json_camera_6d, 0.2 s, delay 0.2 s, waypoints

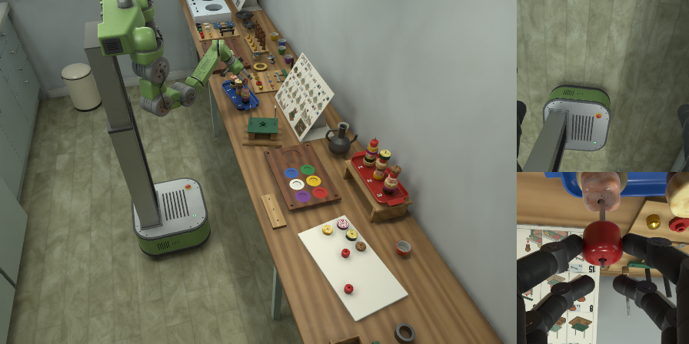R -63 -506 2085, 52 41 75, -41 -64 65, 27, tips 19 -21 146, 18 22 146, -18 16 145, -18 -15 145. L -689 -847 2438, 0 70 71, 93 -26 26, 126, tips 18 74 147, 18 -74 147, -18 -74 147, -18 74 147. Base. Camera 2141, 0 -70 -71
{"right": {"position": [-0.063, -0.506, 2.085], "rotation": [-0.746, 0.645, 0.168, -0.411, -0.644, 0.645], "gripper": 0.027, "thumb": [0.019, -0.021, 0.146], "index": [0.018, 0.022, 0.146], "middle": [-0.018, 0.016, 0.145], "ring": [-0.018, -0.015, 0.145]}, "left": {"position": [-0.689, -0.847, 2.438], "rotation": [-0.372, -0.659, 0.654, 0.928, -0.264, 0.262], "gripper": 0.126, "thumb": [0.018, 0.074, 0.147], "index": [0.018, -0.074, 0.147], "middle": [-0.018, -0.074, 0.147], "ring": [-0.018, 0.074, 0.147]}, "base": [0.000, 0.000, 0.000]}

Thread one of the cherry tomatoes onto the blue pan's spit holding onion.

{"right": {"position": [-0.063, -0.487, 2.103], "rotation": [-0.745, 0.645, 0.168, -0.412, -0.643, 0.646], "gripper": 0.012, "thumb": [0.019, -0.017, 0.145], "index": [0.018, 0.015, 0.144], "middle": [-0.018, 0.015, 0.145], "ring": [-0.018, -0.015, 0.145]}, "left": {"position": [-0.689, -0.847, 2.439], "rotation": [-0.369, -0.659, 0.656, 0.929, -0.264, 0.258], "gripper": 0.126, "thumb": [0.018, 0.074, 0.147], "index": [0.018, -0.074, 0.147], "middle": [-0.018, -0.074, 0.147], "ring": [-0.018, 0.074, 0.147]}, "base": [0.000, -0.001, 0.000]}
